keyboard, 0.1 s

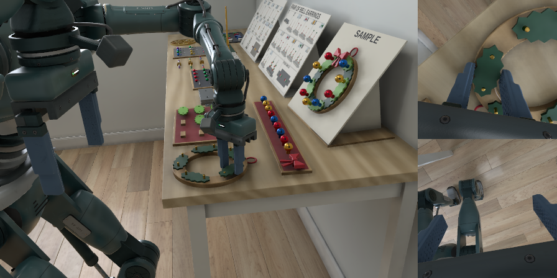R -178 208 404, 0 100 0, -11 0 -99, 110. L 23 420 729, 0 100 0, -71 0 71, 33. Base. Camera 1253, -3 43 90, 100 7 0

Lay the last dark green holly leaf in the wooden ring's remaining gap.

L> f2 x8
